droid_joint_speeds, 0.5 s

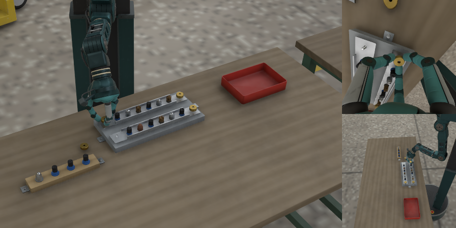R joints 4 -19 120 16 -64 156, 334 8 47, 0 0 -100, -95 -31 0, 22, tips 0 -19 153, 17 10 153, -17 10 154. Torso joints 813. Base. Camera 1784 60 1229, -77 9 -63, 8 100 4

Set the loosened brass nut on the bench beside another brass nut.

[0.30, 0.17, -0.13, 0.70, -0.69, -1.32, 0.97, 0.000, 0.017, -0.010, -0.022, -0.014, -0.014, 0.026, -0.015, -0.015, 0.000, 0.000, 0.000, 0.000]
